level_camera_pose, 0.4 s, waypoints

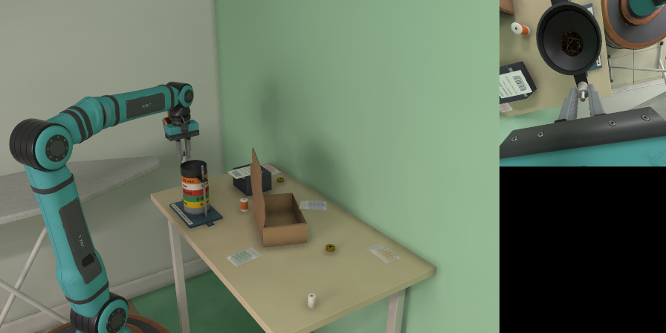R -256 677 1639, 0 100 0, -87 0 -49, 19. Camera 870, -1 41 91, 100 3 0
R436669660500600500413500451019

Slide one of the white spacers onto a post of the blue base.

R436669660500600500413500451045
